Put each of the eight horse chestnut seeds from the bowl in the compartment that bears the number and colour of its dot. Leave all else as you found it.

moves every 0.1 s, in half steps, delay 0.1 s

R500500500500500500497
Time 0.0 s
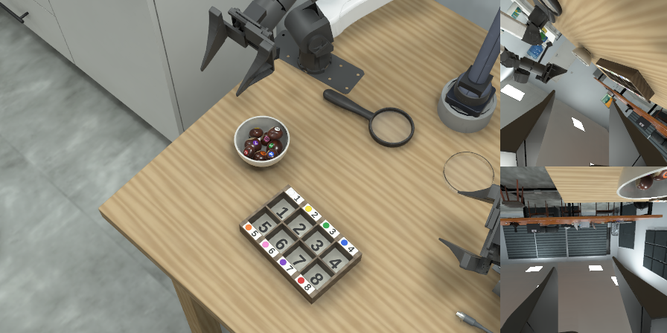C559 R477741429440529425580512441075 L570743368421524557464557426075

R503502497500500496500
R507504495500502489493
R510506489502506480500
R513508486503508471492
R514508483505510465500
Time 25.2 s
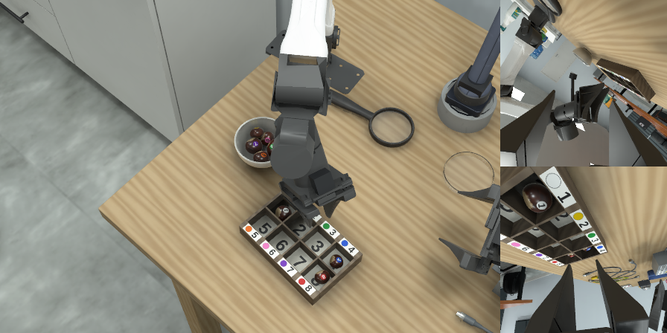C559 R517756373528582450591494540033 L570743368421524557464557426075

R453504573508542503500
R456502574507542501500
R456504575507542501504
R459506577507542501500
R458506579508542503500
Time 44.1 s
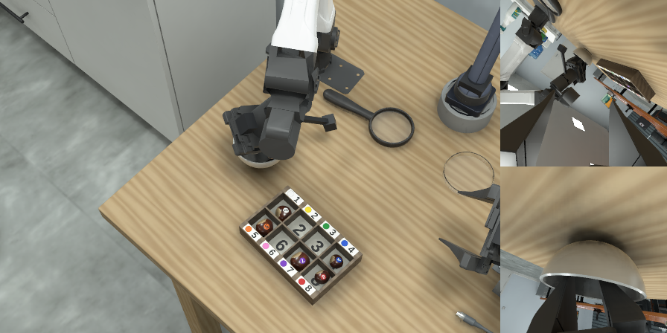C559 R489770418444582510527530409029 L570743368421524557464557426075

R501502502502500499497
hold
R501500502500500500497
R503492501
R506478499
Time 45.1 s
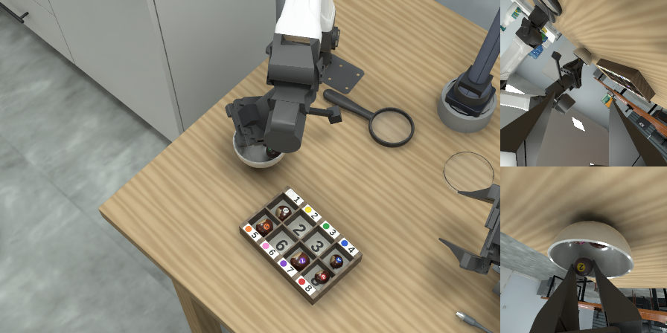C559 R492761417444582510527530409025 L570743368421524557464557426075

hold
hold
hold
R507496480496486500500
R515494463492470497500
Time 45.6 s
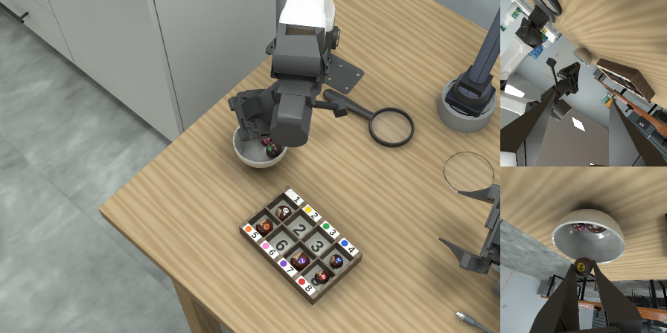C559 R493755416444582510527530409025 L570743368421524557464557426075

R520494450489460494500
R522496449488458492500
R522498449488458492500
R522498449489458494500
R524502448489456494500
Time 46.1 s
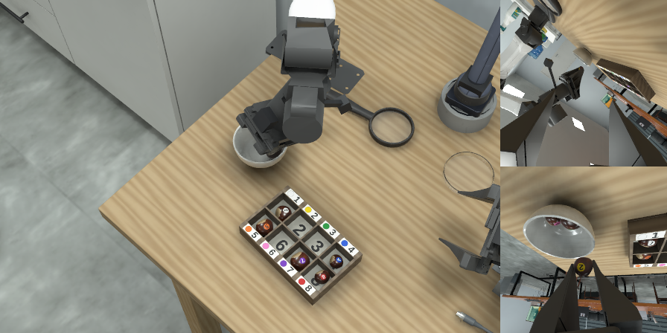C559 R497755406448585488554521418025 L570743368421524557464557426075

R524504448489456494500
R522504449487458495500
R522502449487458495500
R522502449489458494500
R522504449488456492500
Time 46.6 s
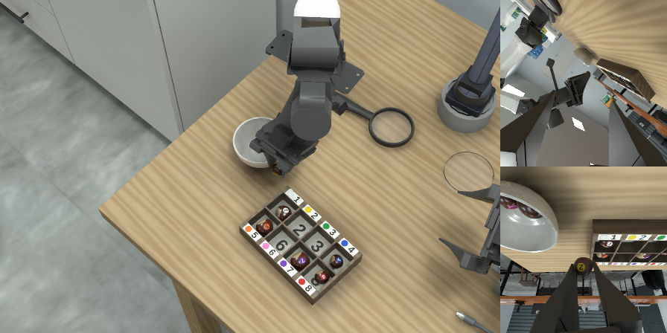C559 R502755394461585464579511440025 L570743368421524557464557426075

R522508449488456492500
R522510449487458495500
R522514449487458495500
R522518451487458495500
R521522454489460494500
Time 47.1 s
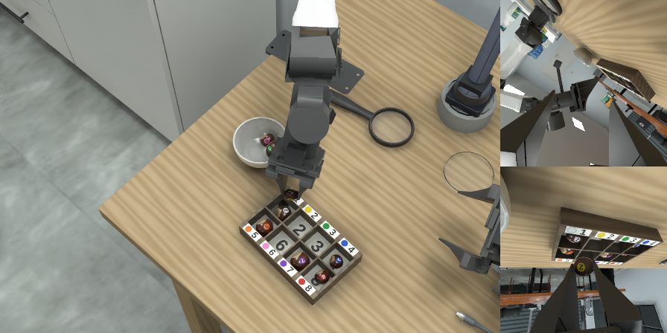C559 R507757382481582446595502469025 L570743368421524557464557426075

R519522459489464496500
R514516472492476497500
R507508486
hold
R499502498500498500500
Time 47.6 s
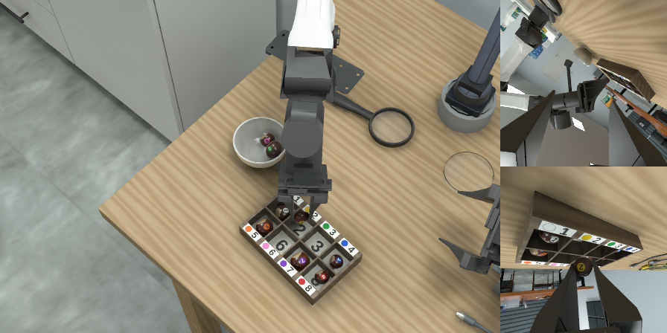C559 R511761375497578438600497492025 L570743368421524557464557426075

hold
R499502498
R499512498
R497524499
R497532499
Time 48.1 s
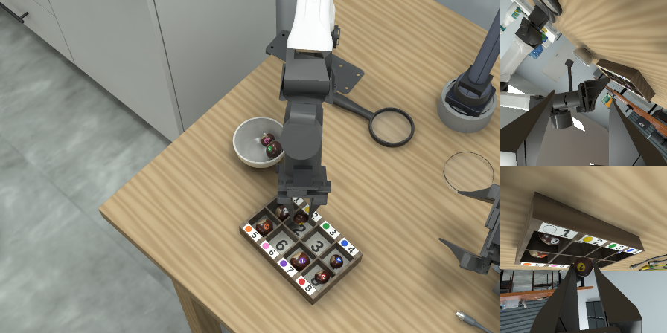C559 R511763375498579438600497492025 L570743368421524557464557426075

R499530498
R501524497
R501518497
hold
hold
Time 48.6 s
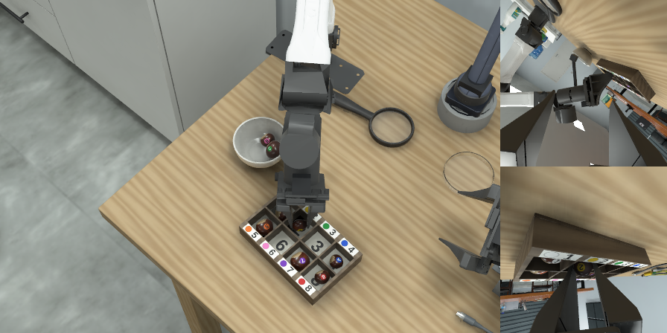C559 R511768375498579438600497492025 L570743368421524557464557426075

hold
R500502500500500500504
hold
R500500500
R500490500
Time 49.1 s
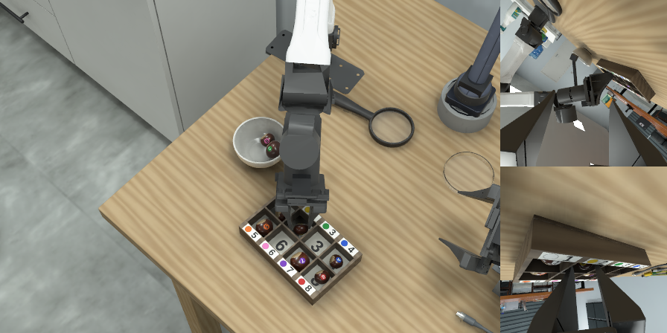C559 R511768375498579438600497492029 L570743368421524557464557426075

R500478500
R500462500
R499450507500498500500
R491442530507496495500
R480444561513492490503
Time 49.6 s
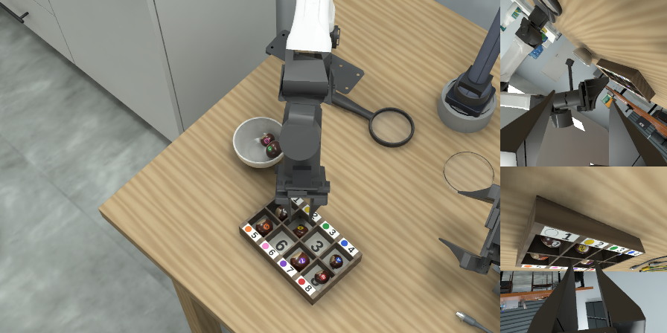C559 R511761375498579438600497493029 L570743368421524557464557426075

R471462589520488485500
R465480606521486482504
R465494615523484482500
R464500618523484482500
R467506615523486482500
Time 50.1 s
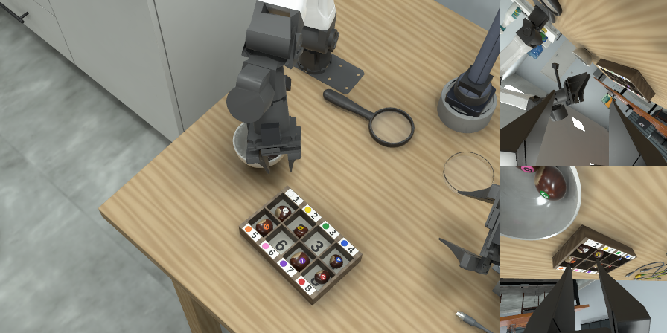C559 R503755397513587452599486501035 L570743368421524557464557426075

R470508607519486483500
R476510586516488487500
R485508561510492489500
R491506534
R497502514503498497500
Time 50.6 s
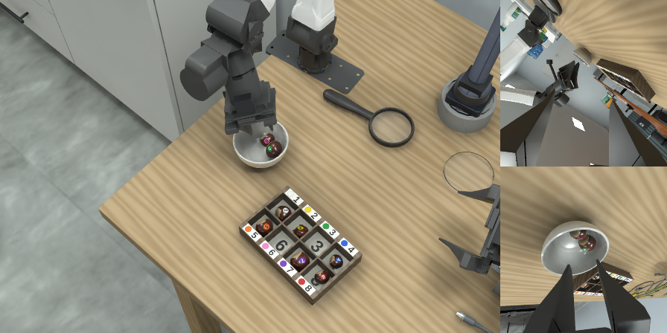C559 R496757418526590466597475506035 L570743368421524557464557426075

hold
hold
R506524504
R509546505
R511560506
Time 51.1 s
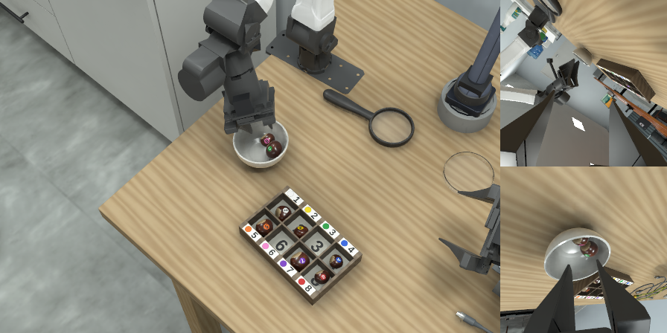C559 R497760419527591467596474507035 L570743368421524557464557426075

R511558504
R510546502
R507532501
R504518500
hold
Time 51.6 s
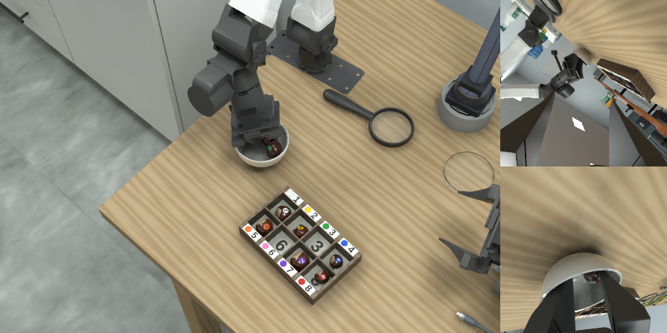C559 R498770419527590467596474507035 L570743368421524557464557426075

R504506505
R505504507504500498497
hold
R505502507503500497497
hold
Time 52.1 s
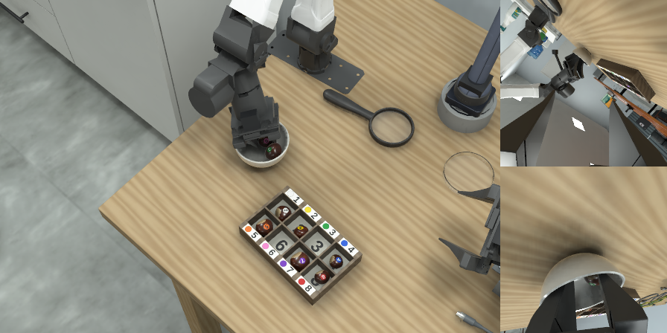C559 R498771419526590466597475508029 L570743368421524557464557426075

R504502505503500497497
hold
R507502506504500498497
hold
R504500505501500497497
R502492504
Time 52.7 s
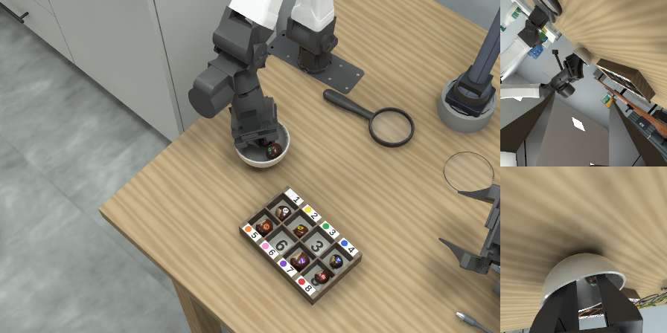C559 R498771419526591467597475508026 L570743368421524557464557426075

R501480502
R498460494502500499500
R493444490
R490436487
R489438490
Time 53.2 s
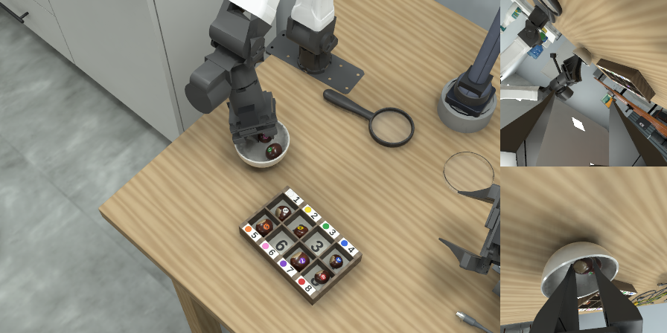C559 R497764418527591467596474508026 L570743368421524557464557426075

R493456494
hold
hold
hold
R502496473494504502500
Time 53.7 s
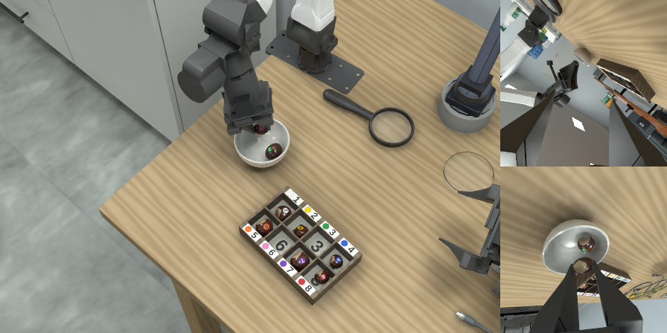C559 R496756417527591467596474507026 L570743368421524557464557426075

R507492445490506507500
R510492417485510511500
R513496403482512514500
R514500396480512515500
R515504393480512515500
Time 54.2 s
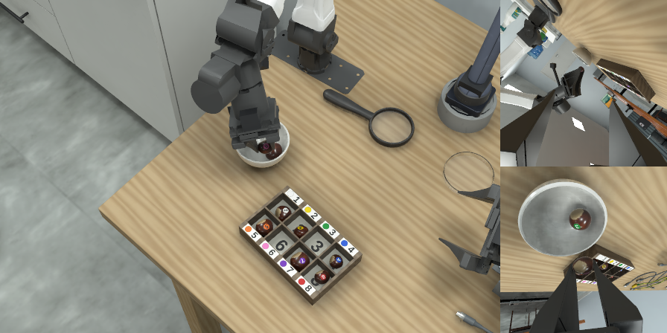C559 R498755403520589458598480504026 L570743368421524557464557426075

R516506391480512513500
R516508391480512513500
R515516398480512513500
R513526405482512514500
R511526424485510511500
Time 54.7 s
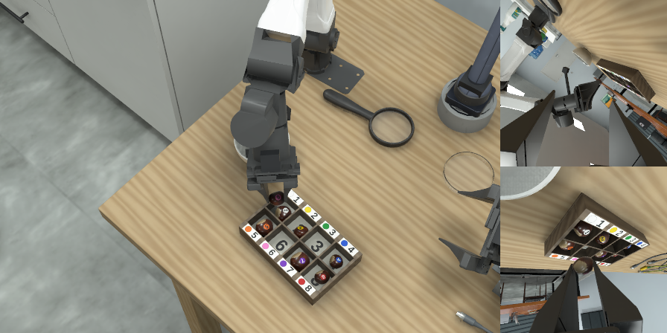C559 R502757379506582443600492498026 L570743368421524557464557426075

R507524445490508507500
R503514466493504503500
hold
hold
hold
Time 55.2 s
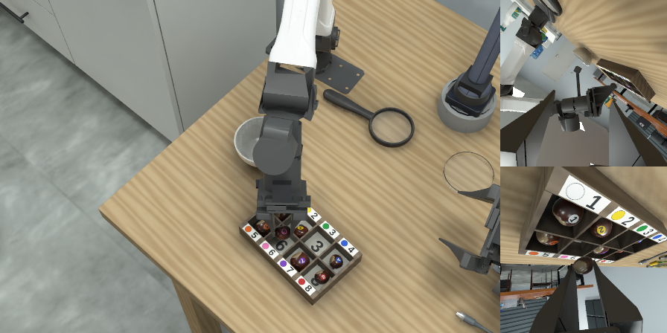C559 R504762367499578437600496494026 L570743368421524557464557426075

R498512496
R497526497
R497532499
R499528498
R499522498
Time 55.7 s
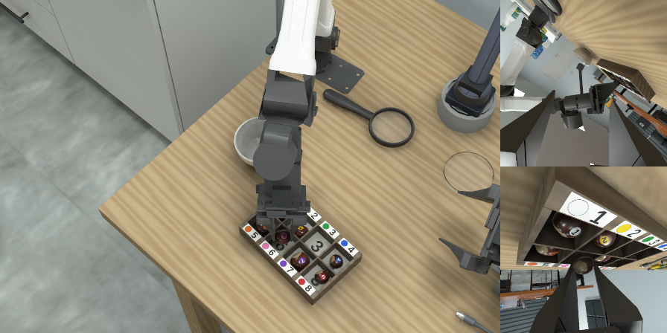C559 R503766367499578437600496494026 L570743368421524557464557426075

R497516499
R497510499
hold
R499502498
hold
R499502498500500500504
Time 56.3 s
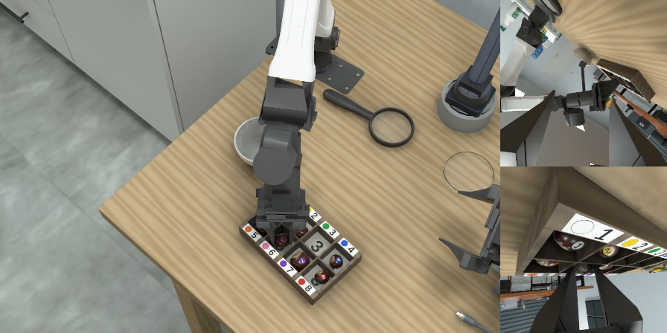C559 R503768367499577437600496493026 L570743368421524557464557426075

hold
R499498498
R500488500
R500476500
R498460501
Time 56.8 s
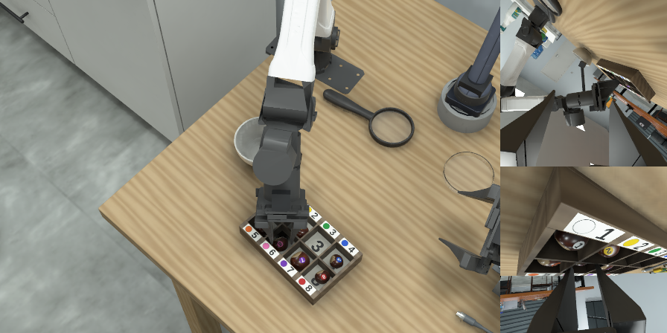C559 R503768367499578437600496493030 L570743368421524557464557426075

R498450505498498501500
R499446522500486500500
R500448539501470497503
R500460555503460497500
R498476562503458497505
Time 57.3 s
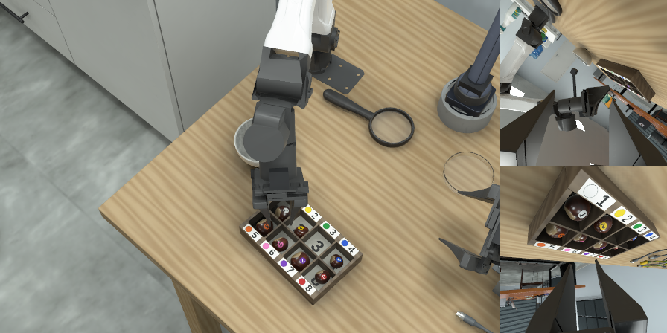C559 R503757372506578437600496505033 L570743368421524557464557426075

R496488567503458497500
R496496571503456497503
R497500569502456495500
R498502566502458495503
R498504566502458495500
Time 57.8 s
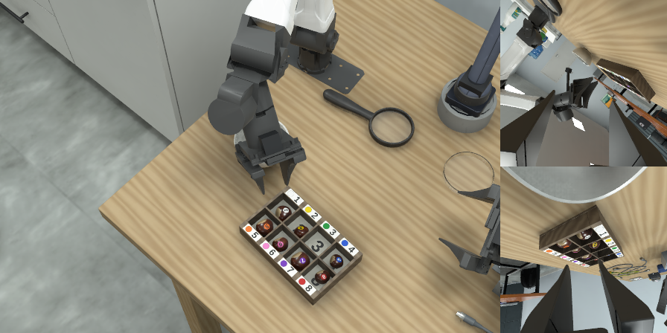C559 R501755387529579445592493539042 L570743368421524557464557426075

R498504566502458495500
R495502565502458495500
R495502563500458496500
R495504563500458496500
R495506563500458496500
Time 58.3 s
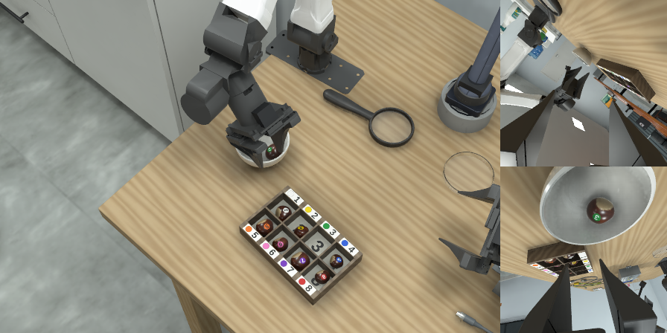C559 R500756403548578460573489567042 L570743368421524557464557426075

R497506558500462496500
R497506549500468496500
R498504531500480496500
hold
R499500503500496500500
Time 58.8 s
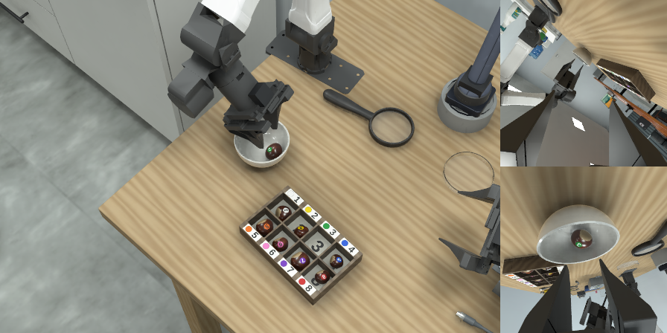C559 R499757414559577474555486583042 L570743368421524557464557426075

R498500501
hold
R500504500
R504524500
R508546499501500502500
R511556500
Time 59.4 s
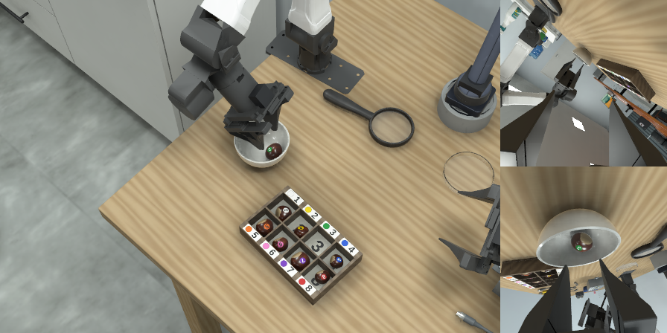C559 R500760414559577474554487583042 L570743368421524557464557426075

R513554499
R510544498
R508532499
R504518500
hold
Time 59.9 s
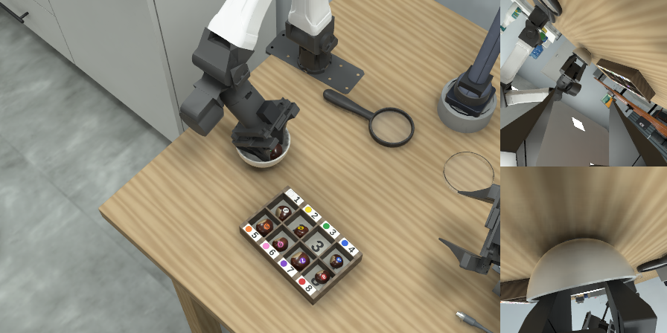C559 R502769414558577474554487583042 L570743368421524557464557426075

R503508501502500499497
hold
R503506501502500499497
R501506502503500501497
R501506502503500501497
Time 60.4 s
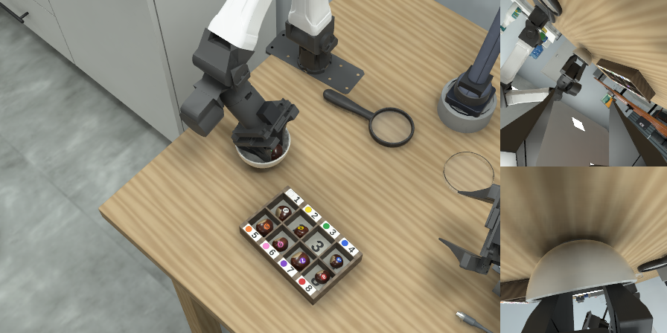C559 R502770414558577474554487583036 L570743368421524557464557426075

R502504504502500499497
R502504504502500499497
R502504504502500499497
hold
R501504502502500499497
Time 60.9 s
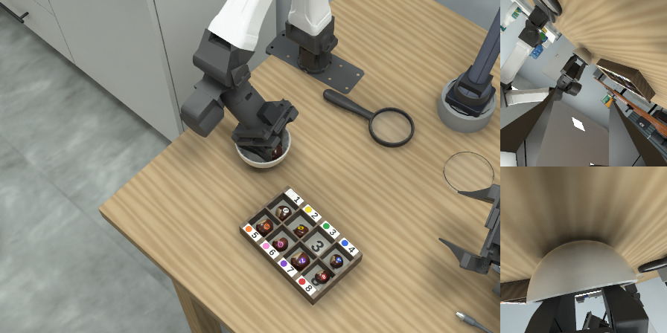C559 R502770414558577474554487583032 L570743368421524557464557426075

R499498503
R497488503
R493470505
R487452506
R483442507
R480438509
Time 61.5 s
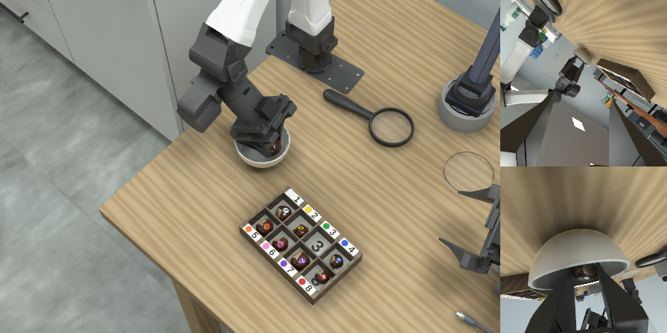C559 R501765414559577474554486583032 L570743368421524557464557426075

R483448507
R489468505
hold
hold
hold
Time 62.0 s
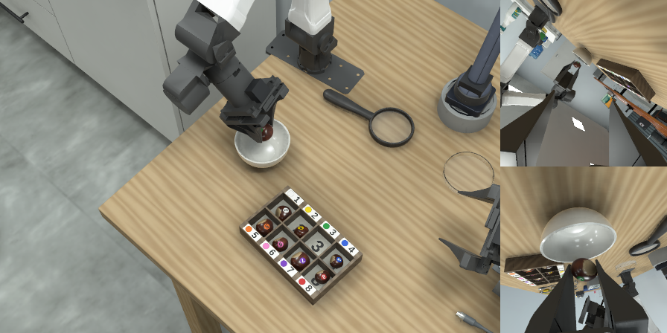C559 R498756415559577474554486583032 L570743368421524557464557426075

R509496476499512503500
R520494455497528503500
R528494438495538504500
R531494435494542502500
R530496433496542502500
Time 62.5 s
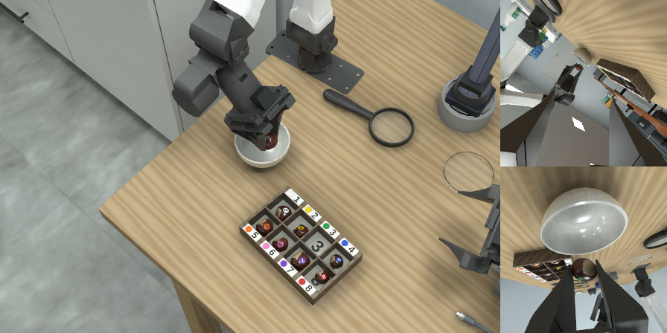C559 R500755408552578465566489575032 L570743368421524557464557426075

R532500432496544502500
R530504433496544502500
R530504433494544502500
R529504431494544502500
R529504431495544504500
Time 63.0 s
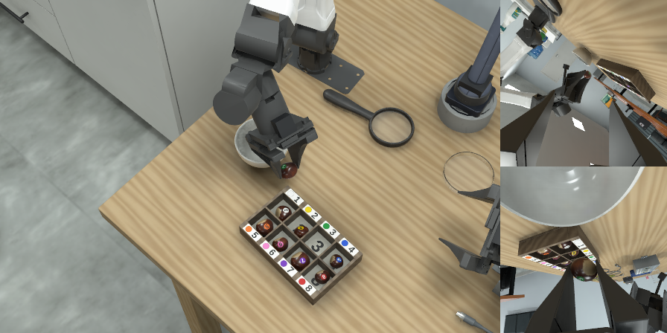C559 R508755393536577447587492548032 L570743368421524557464557426075

R529506431495544504500
R527512432497544503500
R527518432496544502500
R525522432494542502500
R524522440494538502500
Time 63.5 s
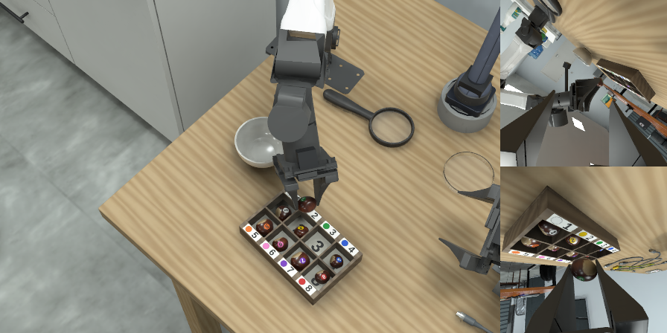C559 R514758377513576436599495515032 L570743368421524557464557426075

R521520447494532502500
R514512466496520502500
hold
hold
R500498496498502501500
